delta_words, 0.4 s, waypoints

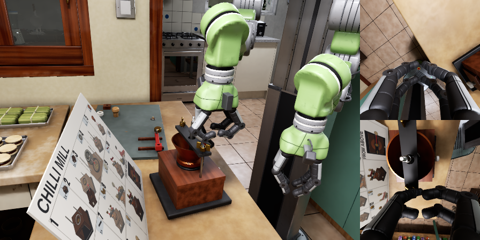R 88 297 531, 0 100 1, 93 0 36, 0, tips 1 0 147, 18 11 109, -18 11 109, -18 -11 108. L 275 374 481, 0 100 0, -94 0 33, 4, tips 18 10 147, 18 -10 147, -18 -10 147, -18 10 147. Base. Camera 490, 2 42 91, 100 -5 0

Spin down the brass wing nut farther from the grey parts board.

R left 20 near 19 tipaway 0t499502499i500500500m500500500r500500500 L right 0 close 1t500500499i500500500m500500500r500500500 B500500500
